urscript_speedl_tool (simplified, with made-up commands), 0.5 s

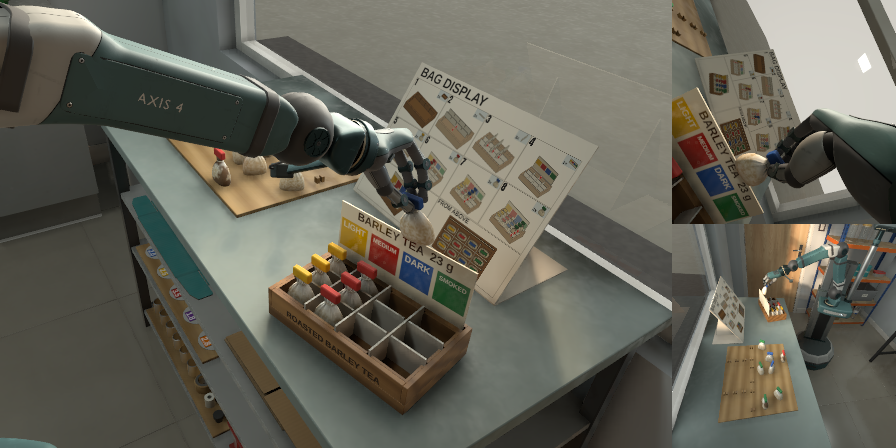R 124 402 651, 52 85 5, 48 -34 81, 7, tips 15 30 125, 21 53 125, 4 50 126. Base. Camera 642, 3 57 82, 100 -5 0

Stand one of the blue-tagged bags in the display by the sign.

speedl(in_tool([0.064, -0.091, 0.114, -0.01, -0.01, 0.02]), a=5)
rq_move(255)
set_thumb([0.000, 0.000, 0.000])
set_index([0.000, 0.000, 0.000])
set_middle([0.000, 0.000, 0.000])
set_base([0.000, 0.000, 0.000])
